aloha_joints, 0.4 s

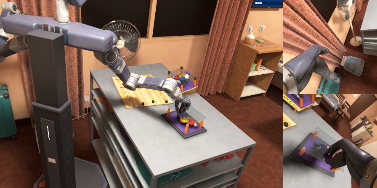R joints 37 43 70 95 -5 -90 -65, 214 -644 116, 3 -5 -100, 70 -71 6, 8, tips 15 33 124, 26 55 126, 6 56 126, -10 43 56, -22 42 51. L joints 93 67 -43 99 75 -100 -10, 367 494 325, 0 0 -100, -100 0 0, 96, tips 15 12 123, 21 -106 124, 4 -106 125, -13 -107 122, -28 -104 102. Torso joints 660. Base. Camera -1013 -669 924, 84 19 -52, 28 -96 10
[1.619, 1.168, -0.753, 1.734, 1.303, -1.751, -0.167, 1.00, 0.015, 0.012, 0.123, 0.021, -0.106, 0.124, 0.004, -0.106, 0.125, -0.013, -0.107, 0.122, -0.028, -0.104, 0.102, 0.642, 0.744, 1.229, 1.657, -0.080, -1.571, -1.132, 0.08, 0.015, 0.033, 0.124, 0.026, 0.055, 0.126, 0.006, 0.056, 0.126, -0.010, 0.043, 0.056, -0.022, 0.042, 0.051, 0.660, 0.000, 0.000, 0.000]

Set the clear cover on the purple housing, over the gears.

[1.619, 1.168, -0.753, 1.734, 1.303, -1.751, -0.168, 1.00, 0.015, 0.012, 0.123, 0.021, -0.106, 0.124, 0.004, -0.106, 0.125, -0.013, -0.107, 0.122, -0.028, -0.104, 0.102, 0.631, 0.724, 1.240, 1.647, -0.069, -1.544, -1.132, 0.00, 0.019, 0.059, 0.114, 0.020, 0.040, 0.120, 0.005, 0.045, 0.120, -0.011, 0.043, 0.055, -0.022, 0.042, 0.051, 0.660, 0.000, 0.000, 0.000]
